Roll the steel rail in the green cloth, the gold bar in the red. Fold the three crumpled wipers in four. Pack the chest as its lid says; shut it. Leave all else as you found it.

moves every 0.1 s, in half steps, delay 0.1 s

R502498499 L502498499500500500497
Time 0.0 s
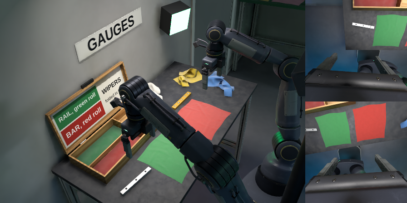C539 R556680504500600500563500577110e623654484 L481682418500600500563500577110e534655371

L499504503500510500500
L496512511500524500494
R502500499 L494516514500532500500
L492520515500536500490
L492522515500536500500
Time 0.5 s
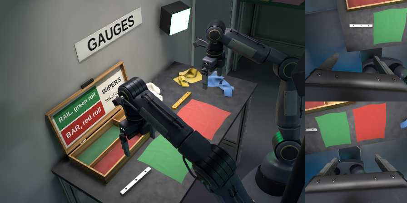C539 R555680504500600500563500577110e623654484 L480684420500600500574500567104e533655372

L493524517501536502496
L493526517501538502500
L492528515500538500496
L490530516500540500500
L491532518500540500496
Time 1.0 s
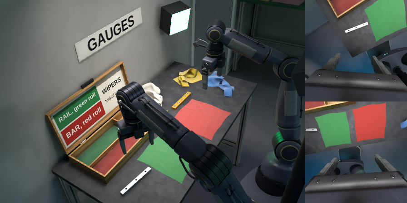C539 R555680504500600500563500577110e623654484 L477692425500600500594500534092e531656373

L491532518500538500500
L491536518500538500496
L490536516501538502500
L491538518501538502496
L493538517500536500500
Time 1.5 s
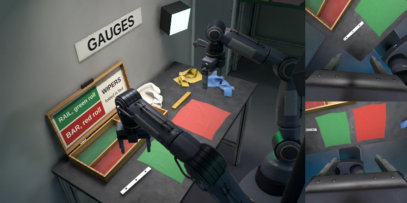C539 R555680504500600500563500577110e623654484 L474702430500600500600500498080e528658375

L491540518500536500496
L491542518500536500500
L492542515500532500496
L492544515502532499500
L492542515503530501496
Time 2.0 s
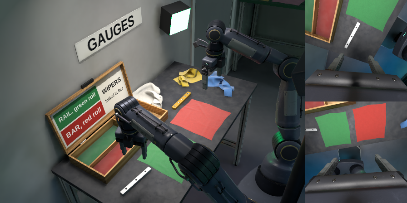C539 R555680505500600500563500577110e623654484 L471714435500600499594500466072e524660377

L492546515500528500500
L494546514500526500496
L494546514501526502500
L494544514501522502497
L495546512500520500500
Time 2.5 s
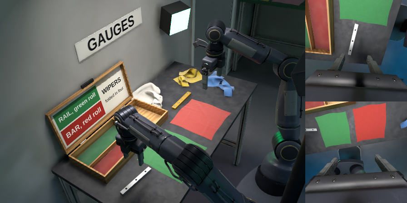C539 R555680505500600500563500577110e623654484 L469725439500600500583500445064e520662380

L495548512500518500497
L494546510500514500500
L496546509500510500497
L496546509501508502500
L497546508501504502497
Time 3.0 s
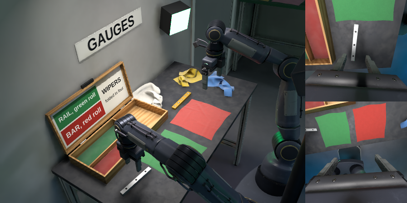C539 R555680505500600500563500577110e623654484 L467739442500600500574500432055e515665382

L499548507500502500500
L498554505
L497554504
L499550503
L501534502
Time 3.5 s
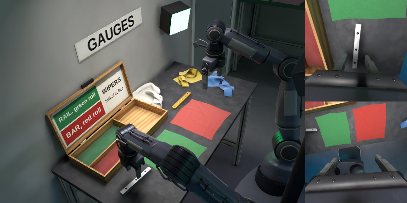C539 R555680505500600500563500577110e623654484 L465754444500600500573500431052e511669385

L500514500501500502497
hold
L502498499
L503498501500500500497
hold
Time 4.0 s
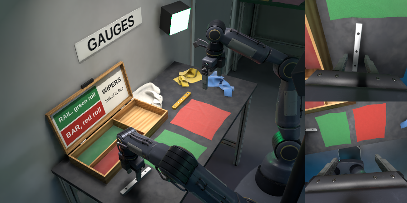C539 R556680504500600500563500577110e623654484 L465757444500600500573500431049e510670386

hold
hold
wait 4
L504512498500500500497
L503528496
L501538497
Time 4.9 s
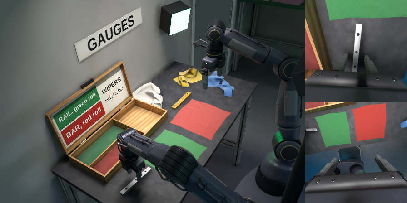C539 R556680504500600500563500577110e623654484 L466759445500600500573500431049e510670386

L500540500
L502538499500500500494
L502532499
L502518499
hold
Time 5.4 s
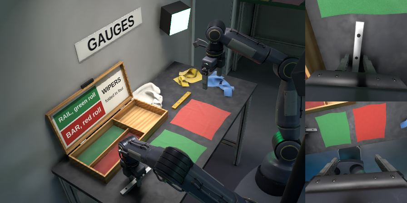C539 R555680505500600500563500577110e623654484 L466769445500600500573500431040e507673388

hold
hold
L502498499500500500460
hold
hold
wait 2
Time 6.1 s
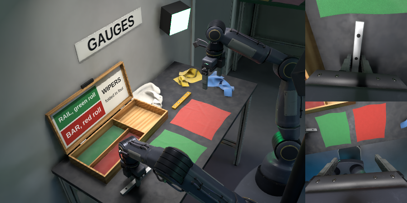C539 R555680504500600500563500577110e623654484 L466769444500600500573500431020e507674388

hold
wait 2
L505476502
L511454504
L517448507
L523460511
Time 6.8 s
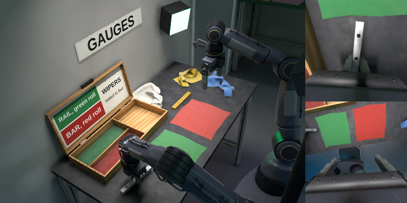C539 R555680505500600500563500577110e623654484 L466766445500600500573499431019e508672388

L533474517500498500500
L546484524500496500500
L559490533500496500500
L567492540502494499500
L576492545502492499500
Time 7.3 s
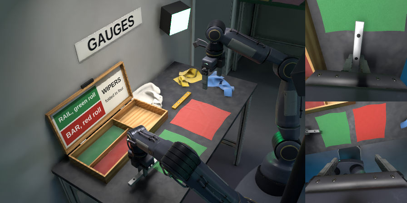C539 R555680504500600500563500577110e623654484 L477759450500600499574500433019e513668389

L580492547500492500500
L582492548500494500500
L582494548500494500500
L581494549500492500500
L573496544500494500500
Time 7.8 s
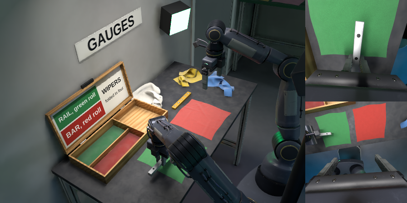C539 R555680505500600500563500577110e623654484 L498758463500600500579500438019e518666396

L566496538502496499500
L554496531
L545506527
L538518523500500500500
L532528520
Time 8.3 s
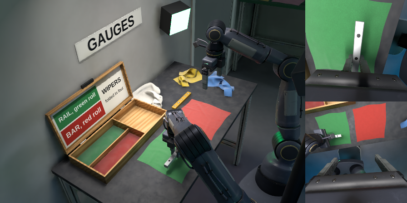C539 R556680505500600500563500577110e623654484 L514759473500600500581500441019e522665403

L525528514
L514518506
hold
L502496499
hold
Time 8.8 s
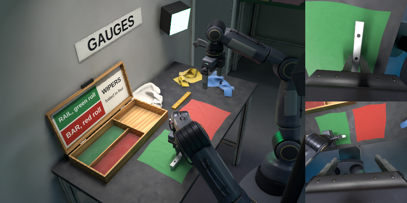C539 R556680505500600500563500577110e623654484 L519765477500600500581500441019e523667409

hold
L501502497
L499508498
L499510498
L499508498
hold
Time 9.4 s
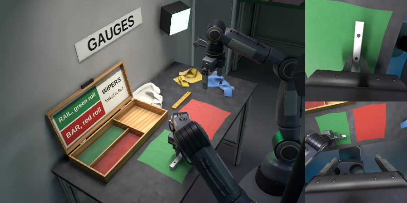C539 R556680505500600500563500577110e623654484 L519767477500600500581500441019e523668410

hold
hold
L502500499500500500520
hold
hold
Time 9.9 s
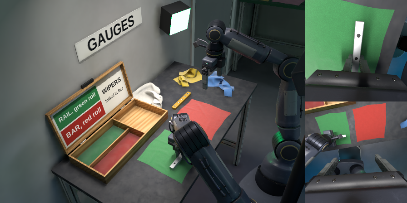C539 R556680505500600500563500577110e623654484 L519769477500600500581500441019e522668410

L499494498
hold
L501498497
hold
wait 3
R503522496500500500494 L502484499
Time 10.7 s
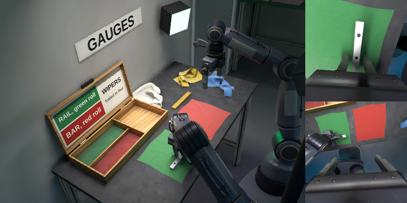C539 R556680505500600500563500577110e623654484 L519768477500600500581500441039e522668410

R502544495500500500487 L502466499
R502556495 L501458497
R502560495500498500482 L501462497
R501558493 L501470497500498500500
R501550493501498502491 L501480497500496500500
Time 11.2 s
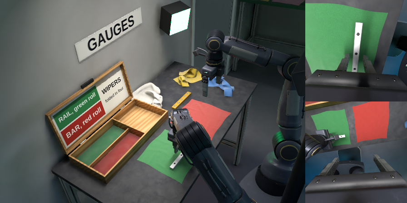C539 R556691504500600500563500578096e628654483 L519761477500600500581500441039e524666407

R500544491 L501488493500492500500
R500544491500500500495 L501490488500488500500
R498544492500500500500 L499490485500482500500
R497542490500500500496 L500490482500478500500
R497538490 L501492479500474500500
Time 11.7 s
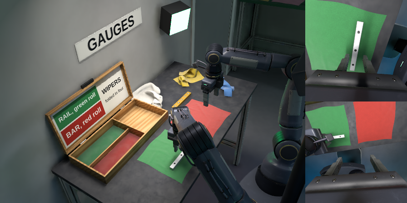C539 R555703502500600500562500578082e631654483 L519757475500600500585500447039e525664404

R499540489500498500496 L502492477500470500500
R496540488 L501492475500468500500
R496538488501498502496 L500492473500466500503
R496536488 L500494473500464500500
R498536487500500500496 L501494470500464500500
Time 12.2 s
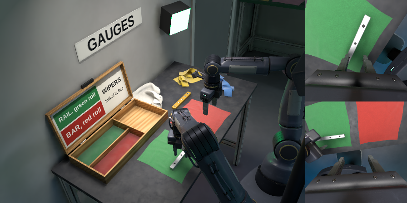C539 R554716500500600500561500579070e631654483 L519755469500600500597500475039e528661399

R496536487 L501496470500464500500
R496536487500500500497 L502496472500464500500
R496536488 L501496475500464500500
R496536488500498500496 L501496475500464500500
R496536488 L501498475500466500500
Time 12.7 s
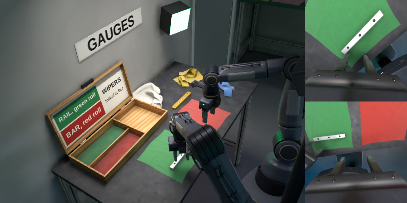C539 R553726497500600500561500579063e629654484 L519754462500600500600500509042e531658394

R496536488500500500497 L502498477500470500500
R496536488 L503500479500470500500
R496536488501498502496 L504500480500468500500
R497534486 L503502479498466501500
R497532486500498500496 L502502477500464500500
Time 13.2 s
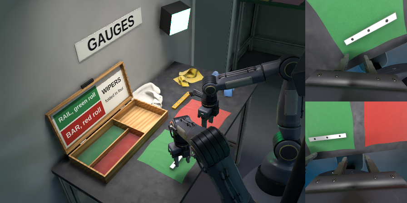C539 R551736494500600500560500580052e626654485 L519754456500600500592500539042e533656390

R496532487 L502504477500464500500
R496534487500498500497 L503506479500464500500
R496536487 L504506480500464500500
R497532486 L504506480500468500500
R496534487 L504508482500472500500
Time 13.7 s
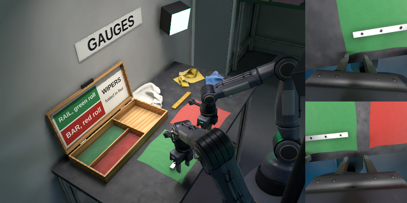C539 R550746491500600500559500581045e621655486 L519756450500600500574500567042e536655386

R496534488500498500497 L504510485500476500500
R496536491 L502510490500482500500
R496536491 L501510493500488500500
R498540492 L502516495
R498544492 L501524497
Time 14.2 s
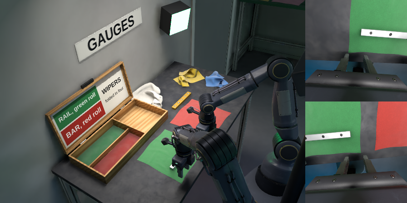C539 R549756488501600500558500581042e615656487 L520759447500600500559500581042e537654386

R497542495 L502528499
R497538495 L502528499
R498520496 L502518499
R501506497
hold
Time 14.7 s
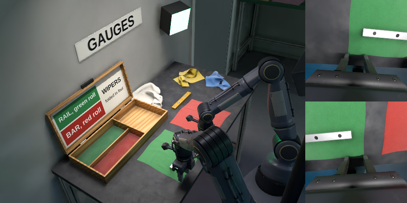C539 R548766487501600500558500581042e609658488 L520765447500600500559500581042e535655390

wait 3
R502498499
hold
R502498499
hold
R502498499
hold
R502502499 L500502500
R502506499 L500506500
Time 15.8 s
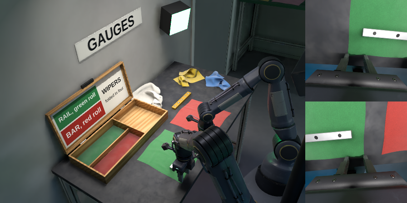C539 R548766487500600500558500581042e609658488 L520766447500600500559500581042e535655390

R502510499 L500510500
R502514499 L501512497
R500514500 L501514497
R500512500 L500512500
R502508499 L500508500
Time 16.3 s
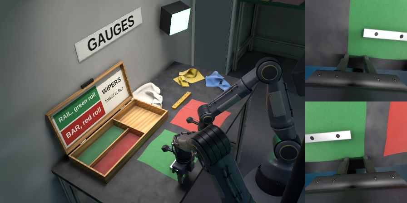C539 R548769487501600500558500581042e607659489 L519769447500600500559500581042e534656392

L502504499500500500497
R502506499500500500500 L502504499500500500509
hold
hold
hold
hold
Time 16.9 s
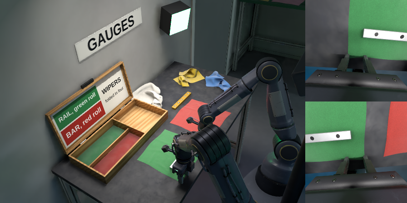C539 R548769487500600500558500581042e607659489 L519769447500600500559500581040e534656392

hold
hold
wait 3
R502504499500500500493 L501502497500500500493
R501504497500500500490 L501502497500500500490
R500504496500500500490 L503502501
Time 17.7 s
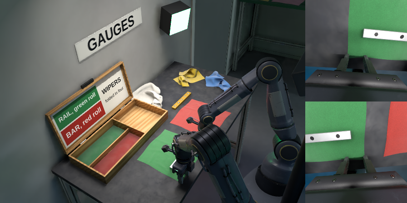C539 R548769487500600500558500581042e607659489 L519769447500600500559500581041e534656392

R499504494500500500490 L504502503500500500490
R499504494 L504502503500500500490
R499504494499500498493 L505502502500500500490
R499504494 L506502504500500500495
R499504494500500500494 L506502504500500500490
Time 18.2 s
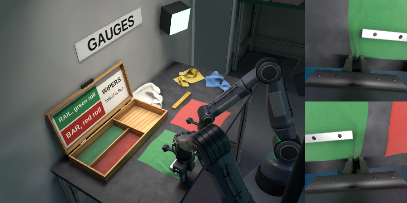C539 R547769486500600500558500581017e606659489 L520769448500600500559500581019e534656393

R498504492 L504502504
R498504492500500500496 L504502504500500500497
R496504493 L506502504
R499504494500500500495 L506502504
R498504492 L506502504
